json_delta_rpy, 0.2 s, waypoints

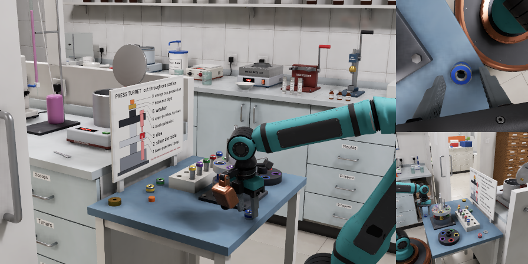R 292 88 828, -1 -15 -99, -99 11 -1, 50. Camera -548 1196 1442, 67 -70 -26, -72 -69 1

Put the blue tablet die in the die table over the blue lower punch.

{"arm": {"position": {"x": 0.2, "y": -0.5, "z": 0.3}, "rotation": {"roll": 0.7, "pitch": 0.0, "yaw": 0.0}, "grip": 0.09}}
